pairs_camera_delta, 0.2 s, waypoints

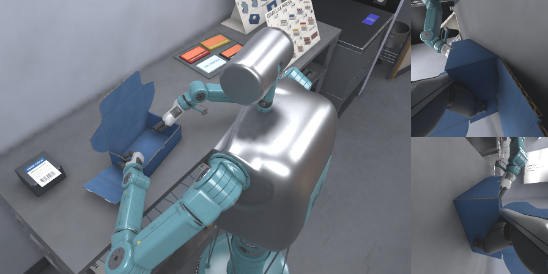R -186 -51 1426, -57 28 77, -53 60 -61, 16, tips 14 43 123, 21 75 125, 5 74 124. L -311 94 1272, -75 4 66, -47 67 -58, 0, tips 13 -39 125, 21 -50 126, 5 -51 124. Base. Camera 1040, 2 -68 -73

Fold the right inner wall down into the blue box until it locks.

R: position x=-1 y=+9 z=+10 rotation rx=+0.1 ry=+0.2 rz=-0.3 grip=-15 thumb thumb_x=+1 thumb_y=+10 thumb_z=-4 index index_x=+0 index_y=-2 index_z=+0 middle middle_x=+0 middle_y=-2 middle_z=+0 | L: position x=-2 y=+7 z=+6 rotation rx=+0.2 ry=-0.8 rz=+0.7 thumb thumb_x=+7 thumb_y=-31 thumb_z=-15 index index_x=-3 index_y=+23 index_z=-12 middle middle_x=+0 middle_y=+6 middle_z=-3 | base forward=+0 left=+0 turn_left=+0.0
